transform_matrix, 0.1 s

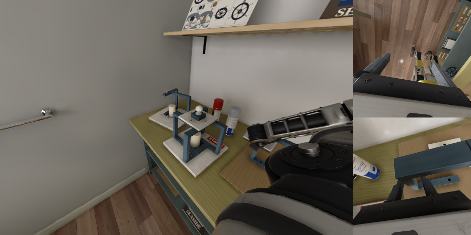R 161 -635 934, -2 -70 -71, -100 3 0, 46. L 305 263 1133, 0 0 -100, 0 -100 0, 110. Base. Head -40 33. Camera 108 -57 1362, 64 -54 -55, -65 -76 0
right matrix: -0.025 -1.000 -0.018 0.161 -0.711 0.030 -0.703 -0.635 0.703 -0.004 -0.711 0.934; gripper: 0.046
left matrix: 1.000 0.000 0.001 0.305 0.000 -1.000 0.000 0.263 0.001 0.000 -1.000 1.133; gripper: 0.110
base: 0.000 0.000 0.000
head: -0.702 0.578

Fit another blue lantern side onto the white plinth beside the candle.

right matrix: -0.024 -1.000 -0.018 0.162 -0.711 0.030 -0.703 -0.634 0.703 -0.004 -0.711 0.934; gripper: 0.053
